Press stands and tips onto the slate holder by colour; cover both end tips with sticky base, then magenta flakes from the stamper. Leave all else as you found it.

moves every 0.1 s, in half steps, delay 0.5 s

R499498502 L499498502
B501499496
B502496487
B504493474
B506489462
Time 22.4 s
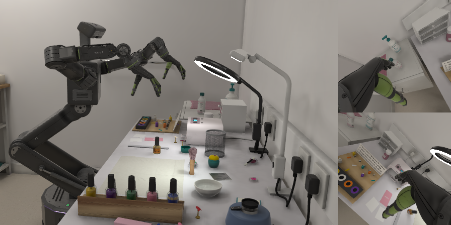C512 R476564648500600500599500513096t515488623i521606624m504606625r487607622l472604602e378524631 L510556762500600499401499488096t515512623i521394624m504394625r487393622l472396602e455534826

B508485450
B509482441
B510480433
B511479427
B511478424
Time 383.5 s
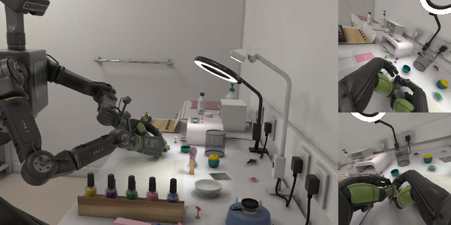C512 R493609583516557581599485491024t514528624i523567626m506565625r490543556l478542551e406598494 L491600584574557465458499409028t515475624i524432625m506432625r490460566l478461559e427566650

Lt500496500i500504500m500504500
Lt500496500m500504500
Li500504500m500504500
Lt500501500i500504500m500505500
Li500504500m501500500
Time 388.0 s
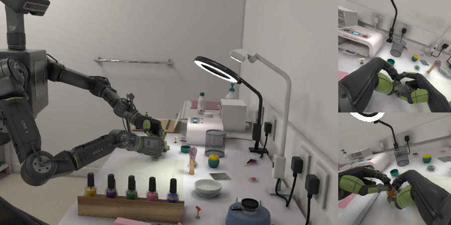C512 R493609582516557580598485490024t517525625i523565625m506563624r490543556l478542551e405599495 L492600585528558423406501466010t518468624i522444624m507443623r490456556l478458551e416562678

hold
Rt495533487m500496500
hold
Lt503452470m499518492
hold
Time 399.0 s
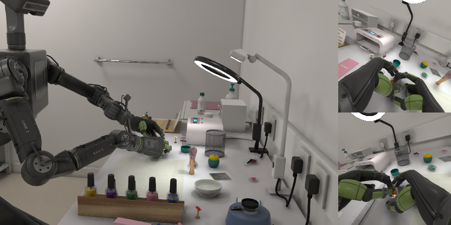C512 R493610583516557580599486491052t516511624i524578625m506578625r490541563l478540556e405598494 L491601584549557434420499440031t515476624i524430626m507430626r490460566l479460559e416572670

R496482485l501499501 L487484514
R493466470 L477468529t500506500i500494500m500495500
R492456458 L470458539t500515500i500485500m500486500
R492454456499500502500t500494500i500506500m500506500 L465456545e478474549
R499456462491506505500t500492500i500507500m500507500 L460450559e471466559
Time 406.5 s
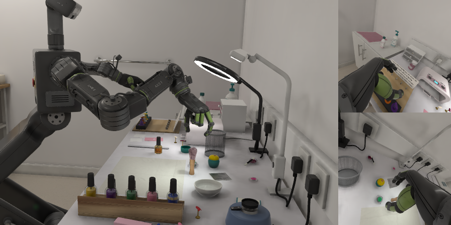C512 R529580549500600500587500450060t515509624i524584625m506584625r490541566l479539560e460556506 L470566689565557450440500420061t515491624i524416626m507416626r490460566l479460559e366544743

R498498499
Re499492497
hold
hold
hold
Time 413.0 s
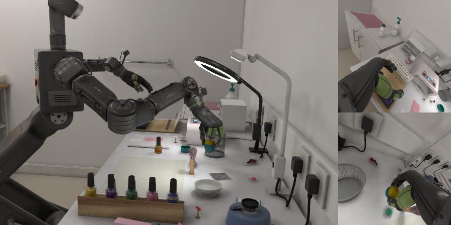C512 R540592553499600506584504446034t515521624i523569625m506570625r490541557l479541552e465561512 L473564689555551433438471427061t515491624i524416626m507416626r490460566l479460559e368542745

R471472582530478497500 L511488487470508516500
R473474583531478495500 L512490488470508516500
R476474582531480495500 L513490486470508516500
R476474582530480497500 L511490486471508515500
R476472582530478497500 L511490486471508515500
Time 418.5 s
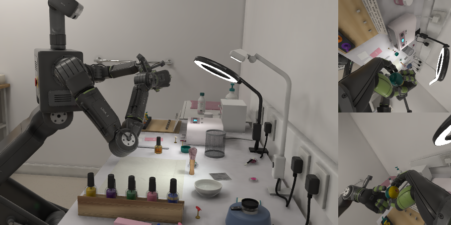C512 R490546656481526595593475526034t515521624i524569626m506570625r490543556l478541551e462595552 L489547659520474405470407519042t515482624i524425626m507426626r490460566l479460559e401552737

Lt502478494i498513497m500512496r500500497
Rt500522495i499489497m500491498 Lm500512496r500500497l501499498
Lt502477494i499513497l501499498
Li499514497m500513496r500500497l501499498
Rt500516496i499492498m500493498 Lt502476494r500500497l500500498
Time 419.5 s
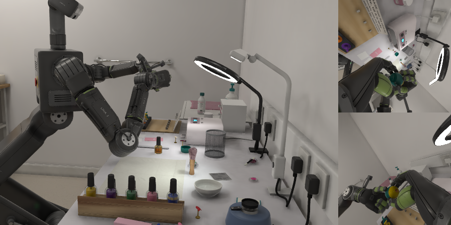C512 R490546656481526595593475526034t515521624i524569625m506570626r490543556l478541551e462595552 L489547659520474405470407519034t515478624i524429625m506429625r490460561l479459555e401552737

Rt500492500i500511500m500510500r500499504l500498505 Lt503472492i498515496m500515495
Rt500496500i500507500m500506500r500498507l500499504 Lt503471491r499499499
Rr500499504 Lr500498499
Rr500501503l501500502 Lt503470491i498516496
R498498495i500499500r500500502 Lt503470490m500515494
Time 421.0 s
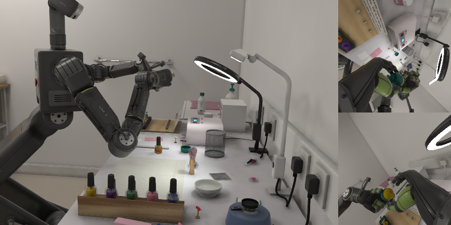C512 R492544647481526595593475526057t515511624i524582626m506583626r490541565l478540559e462592543 L489547659520474405470407519034t515478624i524430626m506430625r490457556l478458551e401552737

hold
hold
hold
R512512488498504499500t500505500i500495500m500494500 L494502517
R528528474494508499500 L489508532
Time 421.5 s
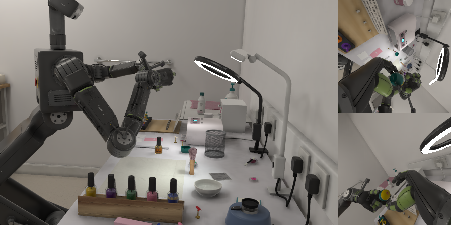C512 R493542642481526595593475526057t515511624i524582626m506583626r490540566l479539560e462590538 L489547659520474405470407519034t515478624i524430626m506430625r490457556l478458551e401552737

R543544461490514497500i500495500m500494500 L486510542
R551554454488516497500t500504500i500494500m500495500 L485510544e475498510
R556558449487518498500t500504500 L483512543
R559560448487518498500t500504500 L483512543
R559558448488518497500t500502500i499498500m500498500e478492463 L486512542
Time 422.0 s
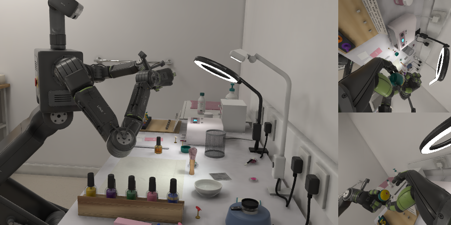C512 R494543642482527595594475525055t515511625i524581626m506582626r490540566l479539560e461590538 L489547661520474405470407519034t515478624i524430626m506430625r490457556l478458551e400552737

R559556448488518497500t500507499i499495499m500495499r500500498l500501499 L486510542
R560548445487520500500t500510500i500494500m500494500r500500501l500501500 L485510539
R561542439488522503500t500506500m500494500r500500501 L488508534
R561530434489526508500t500503500i500496500m500495500r500500501l500500501 L493504519
R562522428491530514500i500499500m500499500
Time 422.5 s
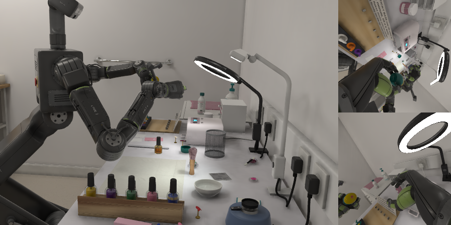C512 R508558630496537593596476514040t515518625i524573626m506574626r490540566l479539560e454589526 L485551672520474405470407519034t515478624i524430626m506430625r490457556l478458551e393553739

R561512425492530516500t500508498i499496499m500496498r500500498l500500499 L498498499
R562508423492530516500t499503500i500498500m500499500r500500499l500499500
R562504423492532516500t500505499i500497499m500496499l500500499
R560502422492532516500t500498501i501500500m500500501r500500501l500500501
R559502424492530516500t500505499i500497499m500497499r500501500l501500499e524476496
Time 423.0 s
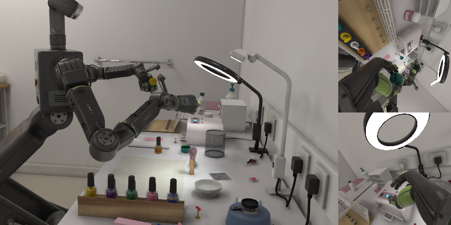C512 R525571614512547588598478498025t516527624i524567625m506566626r490540566l479540560e450587520 L483553682520474405470407519034t515478624i524430626m506430625r490457556l478458551e389554741

R562504423492530516500t500497501i500502501m500501501r500500501l501500500
R562506423491532518500t500498501i500501501
R560508427491532518500m500502501
R557516432492530516500
R551526440490528515500
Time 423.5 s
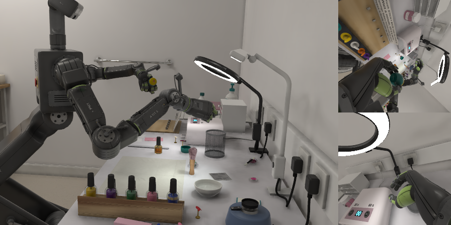C512 R541575595527555579596491474017t515531623i524563625m506563625r490540565l478539559e452584519 L483553682520474405470407519034t515478624i524430626m506430625r490457556l478458551e389554741

R546532451486526515500
R542538460479524516500
R536546467476522517500
R533550474476520517500
R532554476477520515500
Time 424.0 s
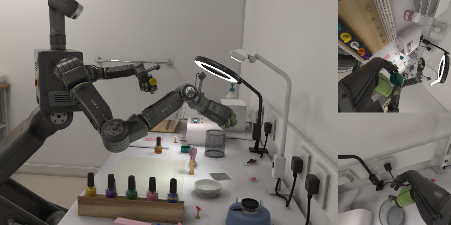C512 R560578573538566565584504446020t515529625i524564626m506564626r490540566l479539559e460578520 L483553682520474405470407519034t515478624i524430626m506430625r490457556l478458551e389554741

R531554477476520513500
R526548479479516512500
R520536485484512510500
R511520492490508506500
hold
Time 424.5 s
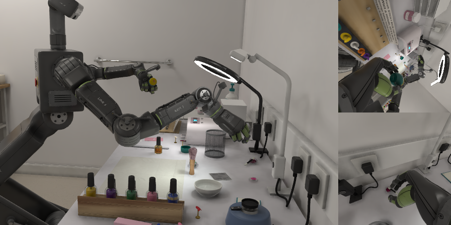C512 R571589562538580546571506430020t515529625i524564626m506564626r490540566l479539559e469576529 L483553682520474405470407519034t515478624i524430626m506430625r490457556l478458551e389554741

hold
hold
hold
hold
hold
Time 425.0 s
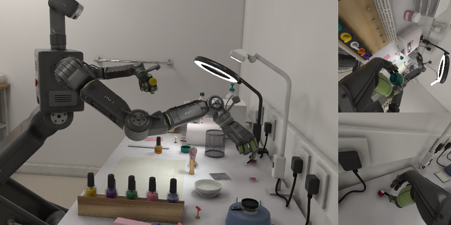C512 R578603556533591524560500420020t515529625i524564626m506564626r490540566l479539559e475574539 L483553682520474405470407519034t515478624i524430626m506430625r490457556l478458551e389554741

hold
hold
R497496501 L497498501
hold
hold
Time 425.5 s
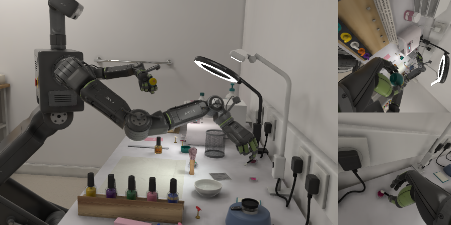C512 R578603556533591524560500420020t515529625i524564626m506564626r490540566l479539559e476574539 L483553682520474405470407519034t515478624i524430626m506430625r490457556l478458551e389554741

L497498501
hold
R499500502
R502512505499502502500
R505526509498504504500
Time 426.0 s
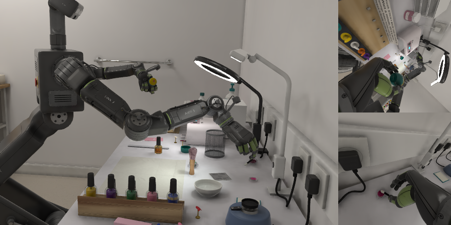C512 R578603556533591524560500420020t515529625i524564626m506564626r490540566l479539559e476574539 L483553682520474405470407519034t515478624i524430626m506430625r490457556l478458551e389554741

R506526510498504504500
R505520507
R503514504
R501514503
R501508503
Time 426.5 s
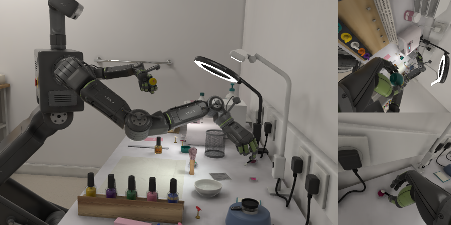C512 R578604556532592524559500419020t515529625i524564626m506564626r490540566l479539559e476574540 L482553682520474405470407519034t515478624i524430626m506430625r490457556l478458551e389554741

hold
hold
hold
Rt500507500i500494500m500496501
hold
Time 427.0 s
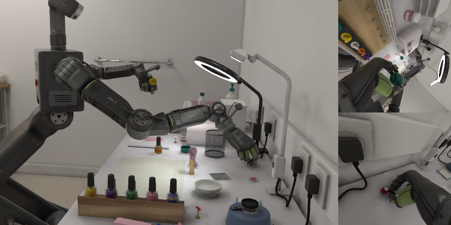C512 R580610558531592522558500418020t515529625i524564626m506564625r490540566l479539559e477575544 L482553682520474405470407519034t515478624i524430626m506430625r490457556l478458551e389554741

Ri500494500m500496501
Rt500506500i500494500m500495500
Rt500505500i500494500m500494500
Rt500505500i500493500m500494500
Rt500503499i499497499m500499500
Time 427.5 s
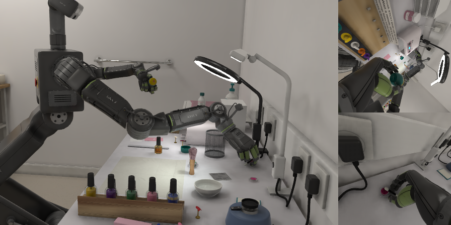C512 R580610558532592522558500418018t515530625i524563626m506563625r490540566l479539559e477575544 L482553682520474405470407519034t515478624i524430626m506430625r490457556l478458551e389554741

Rt501509497i499496498m500498499r500500499
Rt501513495i498494497m500497497r500500497l500500497
Rt502516494i499497497m499495497 Lm500516494
Ri499498498r500500497
Rt503513495i499496497r500500497l501500498
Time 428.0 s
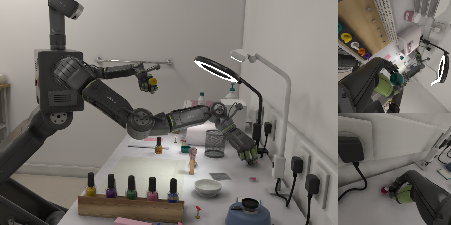C512 R580610558532592522558500418004t515537626i525555627m506556626r490540566l479539559e477575544 L482553682520474405470407519034t515478624i524430626m506430625r490457556l478458551e389554741

Ri498493497r500500497l501501498
hold
Rt502511496r500500497l500500498
Rt502514496i498492497m500494498l500500498
Rt503521492i498488495m500491496r500501497l500500498
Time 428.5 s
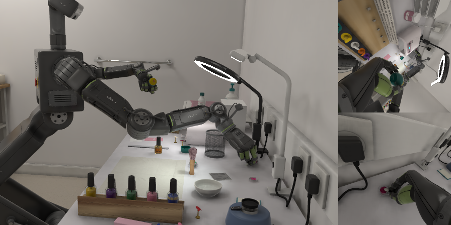C512 R580610558532592522558500418002t514538625i524554626m506557625r490540563l479539557e477575544 L482553682520474405470407519034t515478624i524430626m507430625r490457556l478458551e389554741

Rt503523491m500490496l500501498
Ri497487495
Rr499501499
hold
Rr499501499l500501499
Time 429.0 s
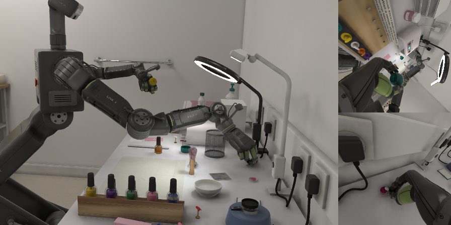C512 R580610558532592522558500418002t515539624i523555626m506557625r491540559l479540553e477575544 L482553682520474405470407519034t515478624i525430626m507430625r490457556l478458551e389554741

R498498499
R498482499
R498464499498498499500r500502499e507484490
R501460498492490498500t502516494i499491496m499493497
R501470498483480498500
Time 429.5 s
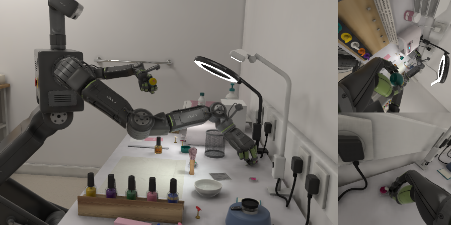C512 R580610558532592522558500418001t515539624i523555626m507556625r490541557l479541552e477575544 L482553682520474405470407519034t515478624i525430626m507430625r490457556l478458551e389554741

R503478499479474498500
R504480497478472496500
R504480497476470495500
R504482497476470495500
R503480499478470496500
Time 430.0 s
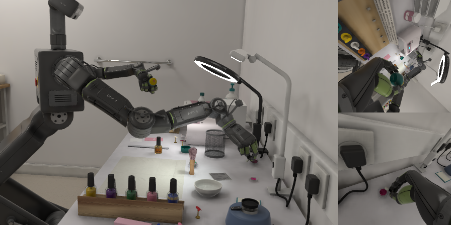C512 R581605558531593521560498420002t515539624i523555626m507556625r490543556l478542551e478572542 L483553682520474405470407519034t515478624i525430626m507430625r490457556l478458551e389554741

R504482497478472496500
R504480497478472496500
R504482497477470498500
R504480497475470497500
R503480499476472495500
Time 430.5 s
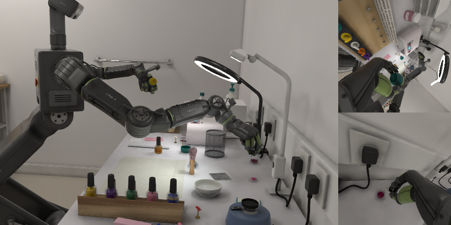C512 R582600557530595508578480441002t515539624i524555625m507557625r490543556l478542551e477571538 L482553682520474405470407519034t515478624i525430626m507430625r490457556l478458551e389554741

R503482499478472496500
R501486498478472496500
R500490500477472498500 Lt504470490m499517493
R499496502475472497500
R499496502475472497500
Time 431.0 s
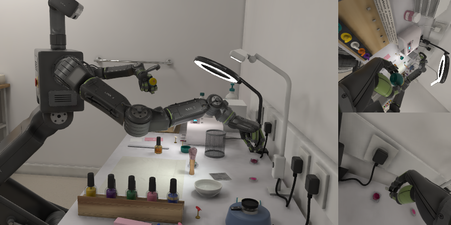C512 R583596556533594496590468470002t515539624i524555625m507557625r490543556l478542551e476568533 L482553682520474405470407519034t515478624i525430626m507430625r490457556l478458551e389554741

R497498501477472498500t503516494m499492496
R497498501477472498500
R496498503475472497500
R496498503475472497500
R497498501474472498500
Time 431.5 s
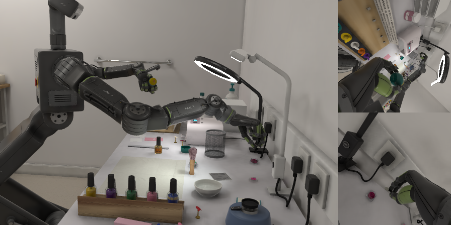C512 R584593555538591484592461502002t515539624i524555625m507557625r490543556l478542551e475566528 L482553682520474405470407519034t516479624i525430626m507430625r490457556l478458551e389554741

R497498501474472498500
R497496501475472497500
R497498501477472498500
R497498501477472498500
R497498501475472497500
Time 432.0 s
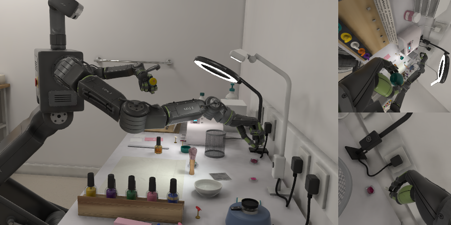C512 R585593555545586475587463531002t516539624i524555626m507556625r490543556l478542551e473563524 L482553682520474405470407519034t516479624i525430626m507430625r490457556l478458551e389554741

R497498501474472498500
R496498500476472499500
R496500503477472498500
R503510512478474500500e512482508
R511520523479476503500
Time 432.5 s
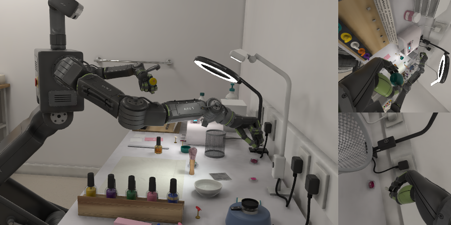C512 R585593556555577469573473563002t516539624i524555626m507556625r490543556l478542551e473559521 L482553682520474405470407519034t516479624i525430626m507430625r490457556l478458551e389554741

R516524530480478504500
R514526531485482504500
R507516521490488502500 Lt502470491
hold
hold
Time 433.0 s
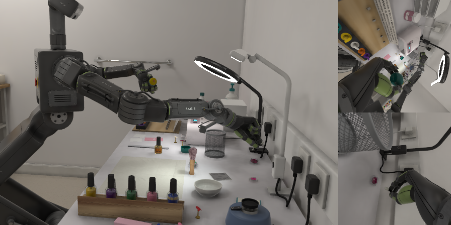C512 R585595557564569467554489583002t516539624i524555626m507556625r490543556l478542551e474554520 L482553682520474405470407519034t516479624i525430626m507430625r490457556l478458551e389554741

hold
hold
hold
hold
R493508501
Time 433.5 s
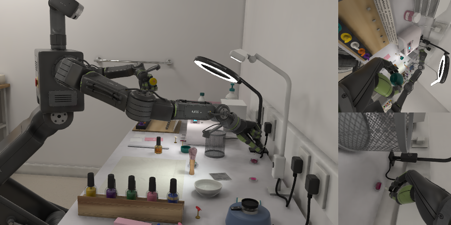C512 R589600563567567468542500591002t516539624i524555626m507556625r490543556l478542551e479555527 L483553682520474405470407519034t516479624i525430625m507430625r490457556l478458551e389554741

R490520502
R493522501
R496516503
R497510501
hold
